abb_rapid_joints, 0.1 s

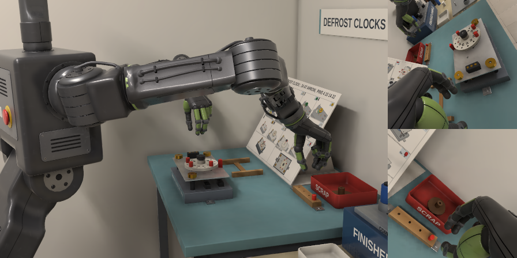R joints 105 44 -121 90 -118 54 -103, 607 -274 114, 1 0 -100, 96 -28 1, 19, tips 15 30 124, 24 64 126, 7 64 125, -10 40 66, -22 39 60. L joints 70 31 -53 58 97 -91 -72, 567 191 131, 1 0 -100, 9 100 0, 47, tips 15 -16 124, 23 -78 126, 6 -78 125, -10 -41 66, -22 -39 60. Torso joints 439. Base. Camera -305 -1091 514, 54 80 -24, 82 -57 -3
T_ROB_R: MoveAbsJ [105.0,43.6,-121.4,89.6,-117.6,53.6,-103.3], vmax, fine, tool0;
T_ROB_R: g_MoveTo 19.1;
T_ROB_R: Set_thumb [15.1,29.6,124.1];
T_ROB_R: Set_index [23.9,63.7,125.6];
T_ROB_R: Set_middle [6.7,63.9,125.3];
T_ROB_R: Set_ring [-10.2,40.2,65.9];
T_ROB_R: Set_little [-21.7,38.8,59.7];
T_ROB_L: MoveAbsJ [70.5,31.2,-53.2,58.3,97.0,-91.4,-72.4], vmax, fine, tool0;
T_ROB_L: g_MoveTo 47.4;
T_ROB_L: Set_thumb [15.1,-15.7,124.4];
T_ROB_L: Set_index [23.3,-78.4,125.7];
T_ROB_L: Set_middle [5.8,-77.8,124.9];
T_ROB_L: Set_ring [-10.1,-40.5,65.9];
T_ROB_L: Set_little [-21.8,-39.4,59.7];
Set_torso [438.7];
Set_base [0.0,0.0,0.0];

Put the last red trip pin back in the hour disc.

T_ROB_R: MoveAbsJ [100.8,42.6,-123.4,85.9,-120.9,48.9,-101.0], vmax, fine, tool0;
T_ROB_R: g_MoveTo 19.4;
T_ROB_R: Set_thumb [15.4,30.1,124.8];
T_ROB_R: Set_index [23.9,64.4,125.7];
T_ROB_R: Set_middle [6.6,64.5,125.2];
T_ROB_R: Set_ring [-10.3,40.3,65.6];
T_ROB_R: Set_little [-21.4,38.8,59.7];
T_ROB_L: g_MoveTo 47.6;
T_ROB_L: Set_thumb [15.2,-15.6,124.4];
T_ROB_L: Set_index [23.4,-78.8,125.7];
T_ROB_L: Set_middle [5.8,-77.9,124.9];
T_ROB_L: Set_ring [-10.3,-40.6,65.5];
T_ROB_L: Set_little [-21.5,-39.4,59.9];
